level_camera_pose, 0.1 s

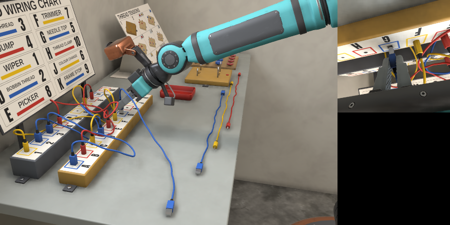R -138 385 922, -71 68 19, -25 0 -97, 11. Base. Camera 455, 0 41 91, 100 0 0
R465596481429568519475500403011 B500500500

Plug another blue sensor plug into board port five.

R465592480429568518475500403000
